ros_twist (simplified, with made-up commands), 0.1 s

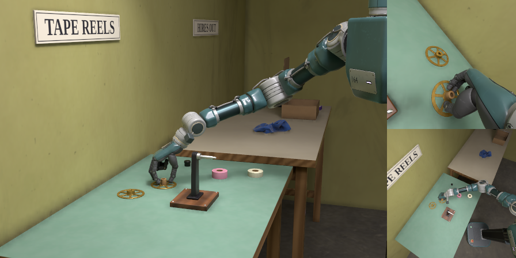R 603 -398 21, 0 0 -100, 99 -12 0, 27, tips 15 26 124, 24 68 126, 6 68 125, -10 40 66, -21 39 60. Base. Camera 762 1197 541, -16 -97 -21, -99 16 0

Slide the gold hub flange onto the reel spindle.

twist: {linear: {x: 0.011, y: -0.012, z: -0.002}, angular: {x: 0.00, y: 0.00, z: 0.00}}
gripper: {position: 0.022}
thumb: {thumb_x: -0.001, thumb_y: 0.041, thumb_z: 0.000}
index: {index_x: 0.000, index_y: -0.057, index_z: -0.003}
middle: {middle_x: 0.000, middle_y: -0.041, middle_z: 0.000}
ring: {ring_x: 0.000, ring_y: 0.000, ring_z: 0.000}
little: {little_x: 0.000, little_y: 0.000, little_z: 0.000}
cmd_vel: {linear: {x: 0.000, y: 0.000}, angular: {z: 0.00}}
